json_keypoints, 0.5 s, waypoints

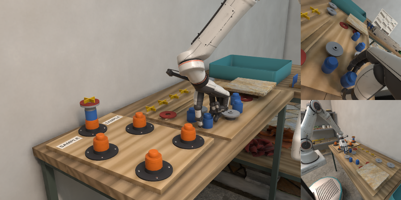R 510 -23 863, 0 0 -100, -31 -95 -1, 61, tips 21 24 176, 33 107 178, 9 107 178, -14 57 94, -30 55 84. Base. Camera 151 1050 1355, 47 -81 -34, -87 -49 -4
{"arm": {"points": [510.0, -23.1, 983.1, 522.8, 16.0, 863.3, 497.9, -61.1, 862.8], "thumb": [21.2, 24.5, 176.4], "index": [33.5, 106.9, 178.3], "middle": [8.9, 106.7, 178.0], "ring": [-14.0, 56.7, 94.0], "little": [-30.0, 55.3, 84.5]}, "base": [0.0, 0.0, 0.000]}

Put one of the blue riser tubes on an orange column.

{"arm": {"points": [510.0, -22.6, 980.3, 519.9, 8.7, 860.5, 500.6, -52.8, 860.1], "thumb": [21.3, 31.8, 176.4], "index": [33.5, 95.2, 178.3], "middle": [8.9, 97.0, 178.0], "ring": [-14.0, 56.8, 93.9], "little": [-30.4, 55.3, 84.1]}}
